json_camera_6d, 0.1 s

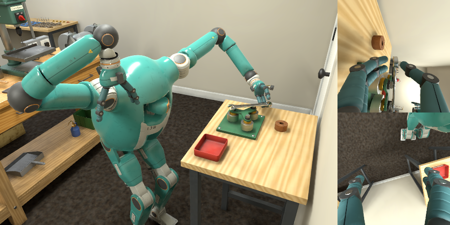R -168 -15 903, 5 86 50, 68 -40 62, 126, tips 0 -75 146, 12 74 147, -12 74 147. L 487 -57 1343, 10 61 -79, -5 -79 -61, 26, tips 0 22 146, 12 -21 146, -12 -21 147. Base. Camera 1591, -5 -86 -50
{"right": {"position": [-0.168, -0.015, 0.903], "rotation": [-0.732, -0.306, 0.609, 0.679, -0.400, 0.616], "gripper": 0.126, "thumb": [0.000, -0.075, 0.146], "index": [0.012, 0.074, 0.147], "middle": [-0.012, 0.074, 0.147]}, "left": {"position": [0.487, -0.057, 1.343], "rotation": [0.994, -0.099, 0.046, -0.050, -0.787, -0.615], "gripper": 0.026, "thumb": [0.000, 0.022, 0.146], "index": [0.012, -0.021, 0.146], "middle": [-0.012, -0.021, 0.147]}, "base": [0.000, 0.000, 0.000]}

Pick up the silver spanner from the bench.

{"right": {"position": [-0.168, -0.015, 0.903], "rotation": [-0.732, -0.306, 0.609, 0.679, -0.400, 0.616], "gripper": 0.126, "thumb": [0.000, -0.075, 0.146], "index": [0.012, 0.074, 0.147], "middle": [-0.012, 0.074, 0.147]}, "left": {"position": [0.485, -0.048, 1.331], "rotation": [0.994, -0.097, 0.043, -0.051, -0.787, -0.615], "gripper": 0.026, "thumb": [0.000, 0.022, 0.146], "index": [0.012, -0.021, 0.146], "middle": [-0.012, -0.021, 0.146]}, "base": [0.000, 0.000, 0.000]}
